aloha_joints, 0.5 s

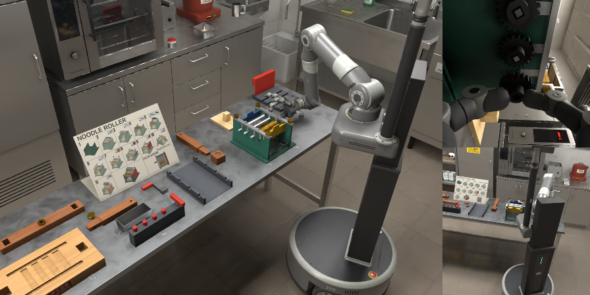R joints 31 63 -13 119 45 127 135, 511 -57 959, 61 79 0, 1 -1 100, 13, tips 0 -19 157, 30 94 177, 0 17 160, -30 94 177. Torso joints 816. Base. Camera 1 1775 2115, 32 -74 -59, -92 -40 1
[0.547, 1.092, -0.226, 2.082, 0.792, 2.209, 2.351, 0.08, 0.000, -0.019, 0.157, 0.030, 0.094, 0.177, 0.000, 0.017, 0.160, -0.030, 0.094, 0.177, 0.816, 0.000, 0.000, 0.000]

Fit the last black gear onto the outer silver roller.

[0.523, 1.091, -0.221, 2.093, 0.821, 2.204, 2.349, 0.00, 0.000, -0.013, 0.154, 0.030, 0.094, 0.177, 0.000, 0.006, 0.155, -0.030, 0.093, 0.177, 0.816, 0.000, 0.000, 0.000]
